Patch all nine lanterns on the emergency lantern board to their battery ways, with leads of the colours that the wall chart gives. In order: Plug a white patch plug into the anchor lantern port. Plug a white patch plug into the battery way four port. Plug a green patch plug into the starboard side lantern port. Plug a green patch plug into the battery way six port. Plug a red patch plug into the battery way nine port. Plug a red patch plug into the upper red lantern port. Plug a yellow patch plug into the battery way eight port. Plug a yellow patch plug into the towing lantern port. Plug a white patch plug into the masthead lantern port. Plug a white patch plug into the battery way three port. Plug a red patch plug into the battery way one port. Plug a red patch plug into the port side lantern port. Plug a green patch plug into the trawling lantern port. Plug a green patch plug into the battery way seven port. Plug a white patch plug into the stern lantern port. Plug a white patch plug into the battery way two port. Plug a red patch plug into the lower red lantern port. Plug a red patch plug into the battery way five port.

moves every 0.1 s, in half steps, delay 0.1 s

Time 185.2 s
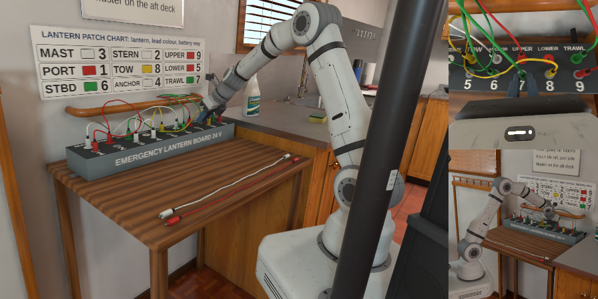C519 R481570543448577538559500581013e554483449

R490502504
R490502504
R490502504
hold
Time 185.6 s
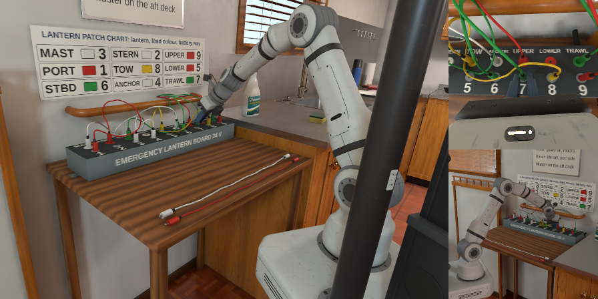C519 R479571544448577538559500581013e553484450

R498504500
R500508500
R500512500
R500510500
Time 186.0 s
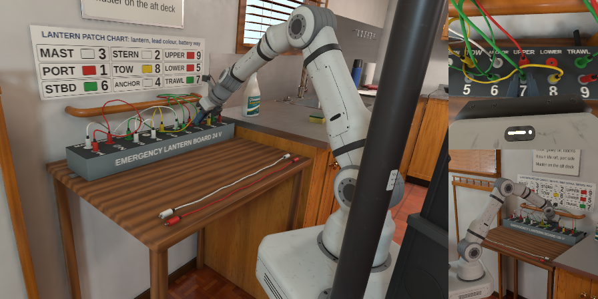C519 R478572544448577538559500581013e552485451

R500512500
R500514500
R500518500
R500520500
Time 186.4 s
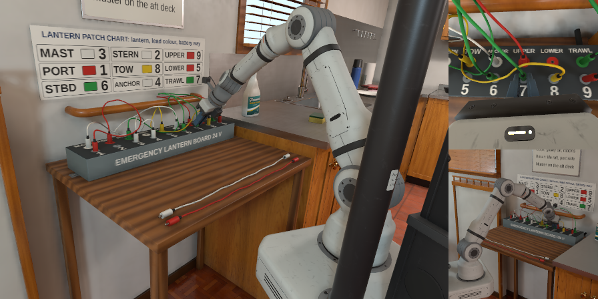C519 R478573544448576538559500581013e552485451

R500524500
R500528500
R500530500
R500524500
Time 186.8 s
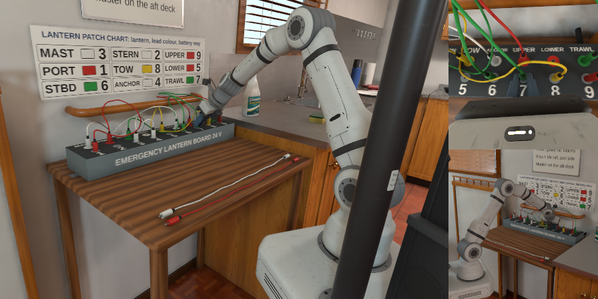C519 R478575544447576539559500581013e552486452

hold
hold
R500512500
R500502500495500497510
R500500500498500498509
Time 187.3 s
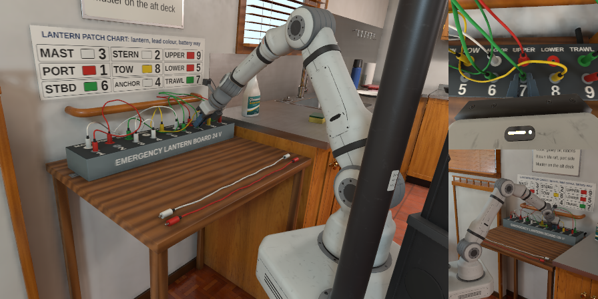C519 R478575544448576538559500581013e552485452

hold
hold
R504496497
R513478490500500498500
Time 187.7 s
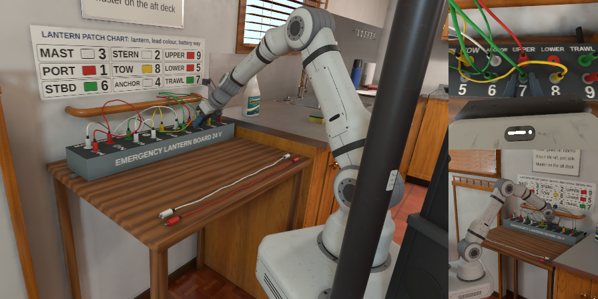C519 R478575544448576538559500581023e552485451

R523460482499498496500
R531448477502490486500
R533446476502482475500
R533444476503480469500
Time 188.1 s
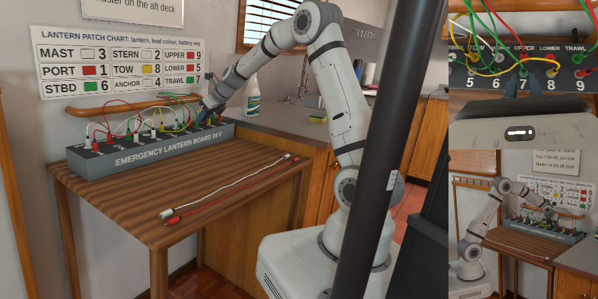C519 R483566540452580536555495583022e556481445

R537444476503480467500
R539444475505478467500
R541446475503478467500
R542450473503478467500
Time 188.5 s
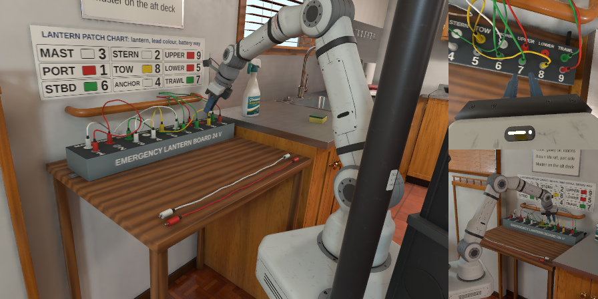C519 R490556535464587532541484590022e558478441

R546456472503478467500
R554468469503478467500
R560480470503478467500
R564496469503478467500
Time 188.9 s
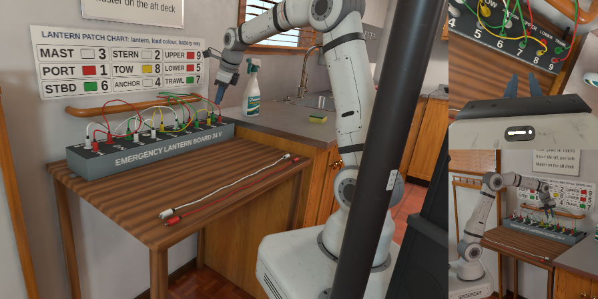C519 R501547528483594530519473595022e562474434

R564510471503478467500
R564520471503478467500
R563524474503478467500
R561524474505478467500
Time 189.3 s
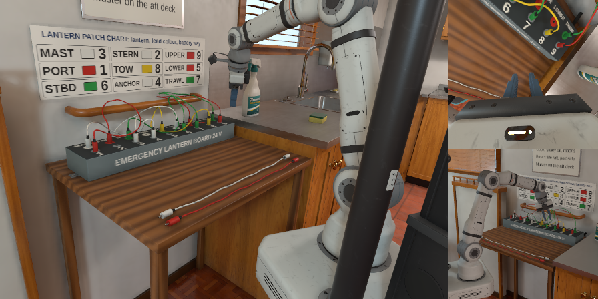C519 R513548523498595531499469595022e564472429

R561526474505478467500
R560528472503478467500
R561528474503478467500
R559528474503480467500
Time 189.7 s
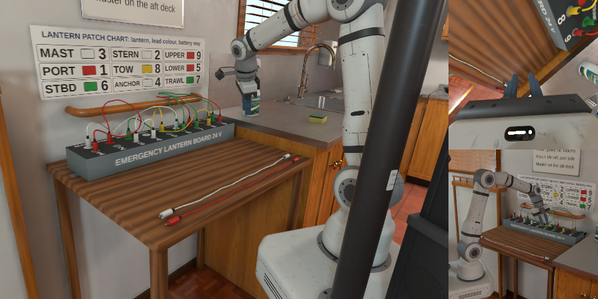C519 R527555517517592535473470592022e568470423

R561528474503480467500
R561530474505478467500
R561530474505478467500
R557532476503478467500
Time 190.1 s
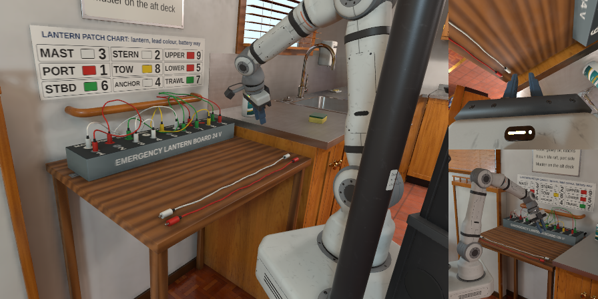C519 R539560512531586540456475586022e570469420

R555534479503478467500
R554540481503480467500
R548548486503480469500
R537556494503478469500
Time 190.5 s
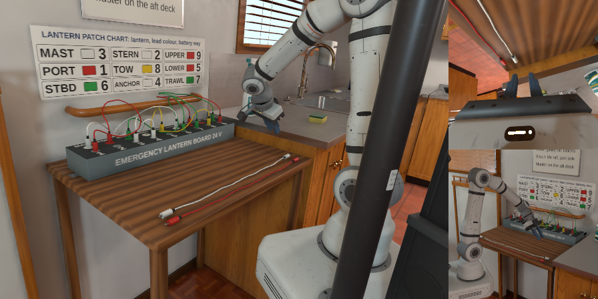C519 R552569507544575549436488576022e570469419

R528560499503480471500
R521560505502486477500
R515554508502492488500
R509534505
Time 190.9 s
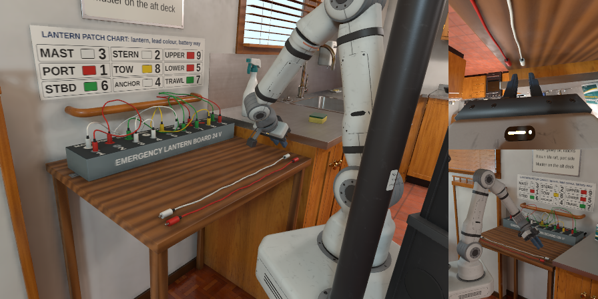C519 R557581507551565556426500567022e563472428

hold
R500500498500500500500
hold
R501500504
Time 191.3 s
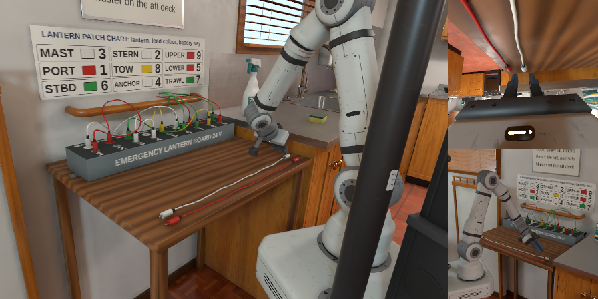C519 R558584508551564557425500567022e562472429

R513502516
R523506529500498500500
R530516534
R528522532
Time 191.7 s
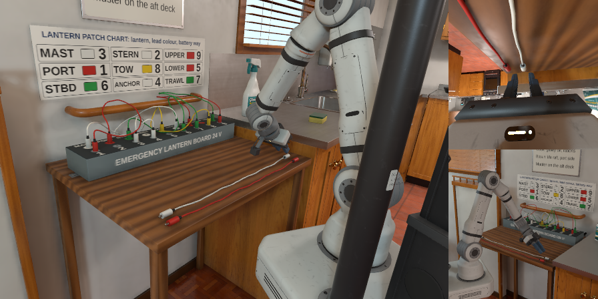C519 R561585512550564558425500566022e563473432

R520528525
R513528516
R508526509
R505520505
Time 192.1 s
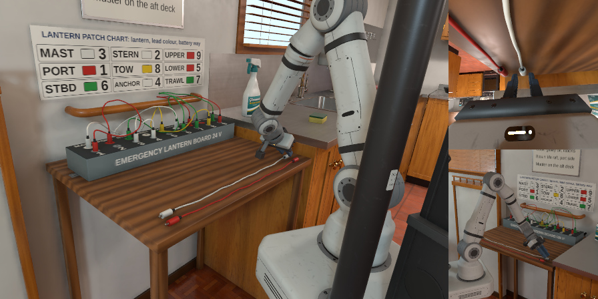C519 R565590516551564557425500566022e562475437

R502510502
hold
hold
R500502498500500498484
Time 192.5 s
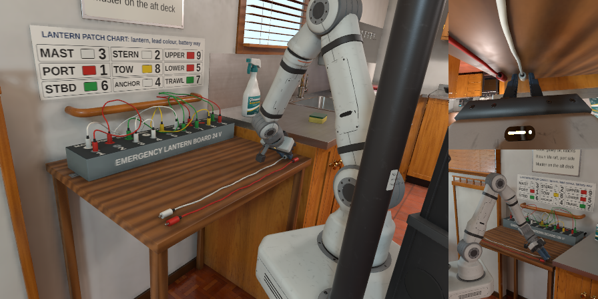C519 R566593517550564558425500566022e561477440

hold
hold
hold
hold
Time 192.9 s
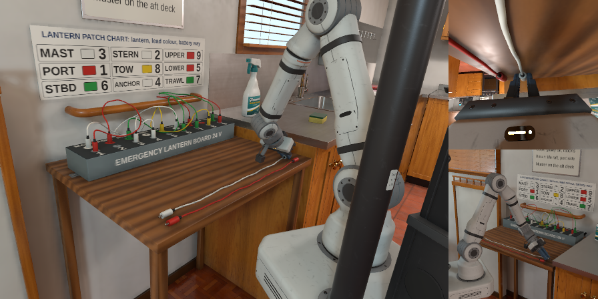C519 R565593517551564558425500566014e561477440

hold
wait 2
R498476500
R494450501498500502500
R484424499496504511500
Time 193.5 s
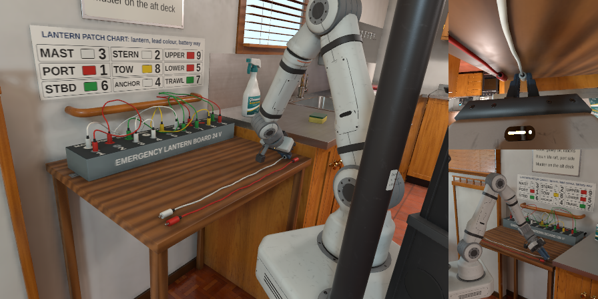C519 R565592517551564558425501566013e561476439

R469412499491508520500
R445412499486510527500
R425420500484512529500
R411430500484514529500
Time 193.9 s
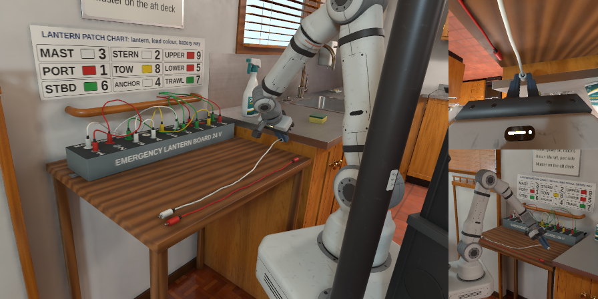C519 R559574517545573552428495569013e568470426

R407436501484514529500
R403438500485512531500
R403438500485512531500
R401438500483514531500
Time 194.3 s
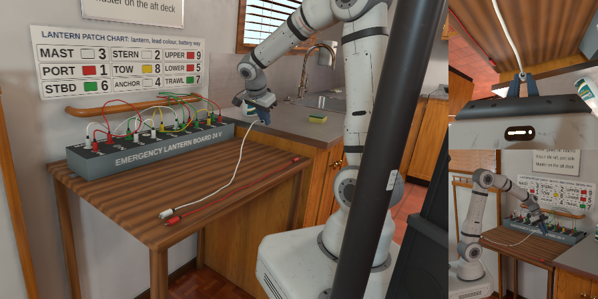C519 R537558517530588538438488577013e567470424

R401438500483514531500
R401440502485514531500
R399440500485514531500
R395446501483514531500
